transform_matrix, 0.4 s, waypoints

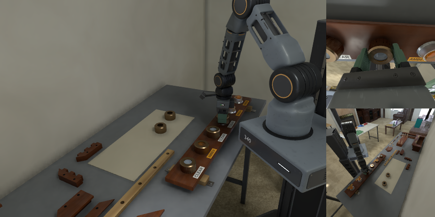R 92 -341 869, 0 0 -100, -62 -79 0, 57. Base. Camera 705 584 1474, -29 -85 -45, -93 36 -6
matrix: 0.786 -0.618 0.001 0.092 -0.618 -0.786 0.002 -0.341 0.000 -0.002 -1.000 0.869; gripper: 0.057
base: 0.000 0.000 0.000

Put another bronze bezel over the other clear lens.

matrix: 0.336 -0.942 0.002 0.092 -0.942 -0.336 0.000 -0.341 0.000 -0.002 -1.000 0.868; gripper: 0.072
